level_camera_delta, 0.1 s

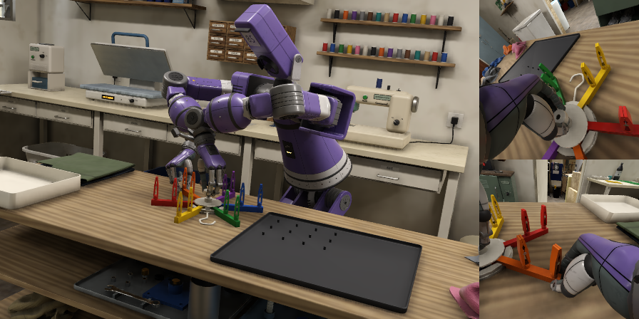R -145 474 1609, 25 89 -38, -84 0 -55, 2, tips 15 34 124, 16 58 125, 6 44 67, -10 36 61. L -58 431 1472, 0 100 1, -59 -1 81, 21, tips 15 -30 124, 23 -65 125, 6 -67 125, -10 -37 59. Base. Camera 489, 2 22 98, 100 -9 0

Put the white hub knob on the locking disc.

R500500500500500500498t501514495i502486495m500500500r500500500 L501504500500500500485t503477491i498511496m499513495r500500499 B500500500
